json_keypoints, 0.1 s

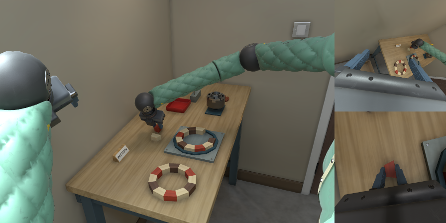R 880 -392 848, 7 -50 -86, -99 -14 0, 27. L 711 256 1270, 57 -49 -66, -39 -87 31, 110. Base. Camera 227 547 1539, 47 -75 -47, -86 -51 -5
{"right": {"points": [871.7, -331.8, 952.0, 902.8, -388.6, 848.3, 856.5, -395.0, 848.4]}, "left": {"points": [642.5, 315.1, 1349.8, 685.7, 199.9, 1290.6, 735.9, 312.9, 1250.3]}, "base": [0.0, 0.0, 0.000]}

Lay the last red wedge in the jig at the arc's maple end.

{"right": {"points": [871.7, -332.0, 954.2, 889.8, -390.3, 850.4, 869.6, -393.1, 850.4]}, "left": {"points": [642.7, 314.9, 1349.9, 685.8, 199.8, 1290.6, 736.0, 312.8, 1250.3]}}
